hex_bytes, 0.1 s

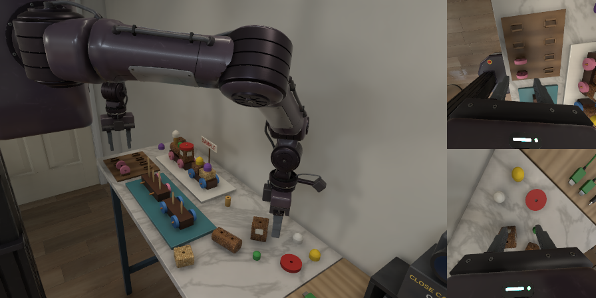R 163 517 626, 0 100 -1, -21 -1 -98, 57. L -363 484 1002, 0 100 0, 92 0 40, 50. Base. Camera 604, 2 43 90, 100 -4 0

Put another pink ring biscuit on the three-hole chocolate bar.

8008008008008008007A383A7F78AE80B80C7308AB800800800
